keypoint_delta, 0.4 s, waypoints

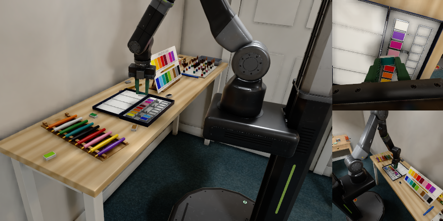R -79 422 1011, 1 100 5, 99 0 -13, 31. Base. Camera 497, 3 45 89, 100 -7 0

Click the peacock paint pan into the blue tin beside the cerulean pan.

R536515415533500499471500496 B500500500
